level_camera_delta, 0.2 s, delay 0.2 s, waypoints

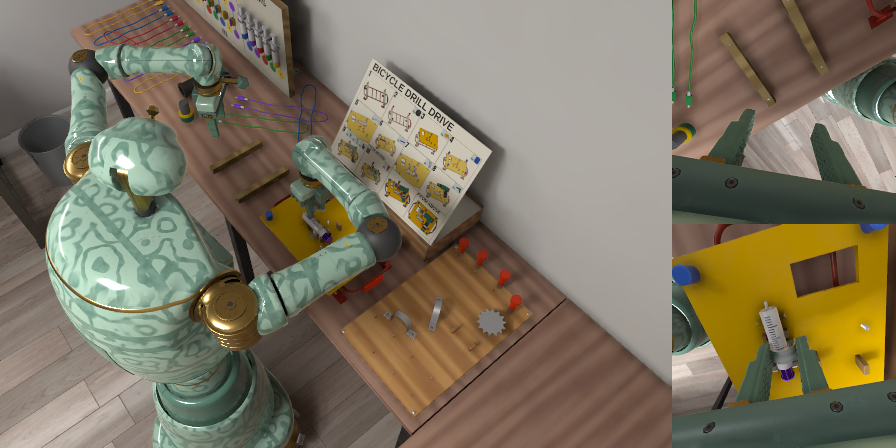R -55 1207 869, 1 100 -1, 79 0 61, 25. L -317 1122 1089, 0 100 0, -12 0 -99, 60. Base. Camera 1349, 0 83 56, 100 0 0

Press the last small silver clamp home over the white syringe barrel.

R478521509500498500491 L501500500500502500500 B500500501
